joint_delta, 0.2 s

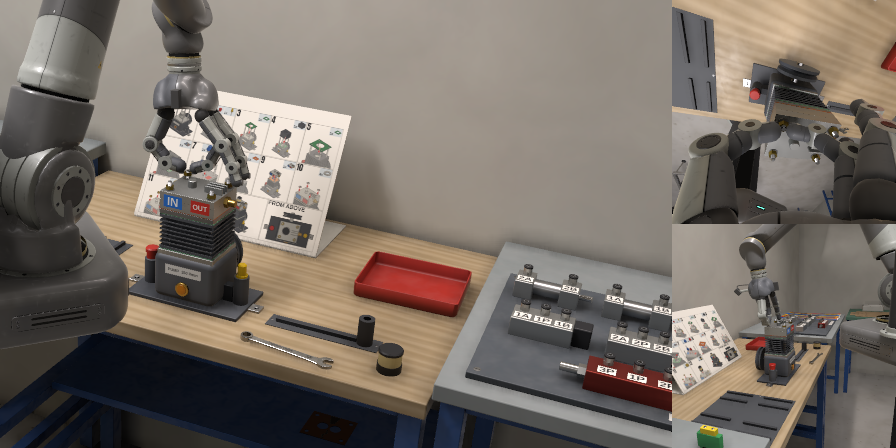R joints -32 19 18 111 -34 70 75, 388 315 1003, 1 -17 -98, 81 -58 11, 5, tips 0 -16 158, 30 95 176, 0 13 161, -30 95 176. Torso joints 748. Base. Camera -184 -1186 1596, 47 79 -39, 88 -47 9

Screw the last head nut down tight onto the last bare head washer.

R505499505502501496472495t500502499i500500500m500496498r500500500 B500500500
